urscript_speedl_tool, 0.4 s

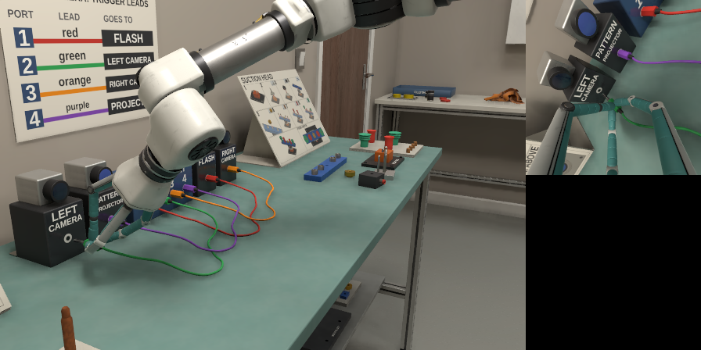R -277 322 718, -62 71 33, 63 70 -34, 2, tips 0 -3 194, 10 2 198, -10 2 197. Base. Camera 371, 0 28 96, 100 0 0

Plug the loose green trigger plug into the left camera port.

speedl(in_tool([-0.002, -0.017, 0.017, 0.02, 0.01, 0.03]), a=5)
rq_move(220)
set_thumb([0.000, 0.000, 0.000])
set_index([0.000, 0.000, 0.000])
set_middle([0.000, 0.000, 0.000])
set_base([0.000, 0.000, 0.000])
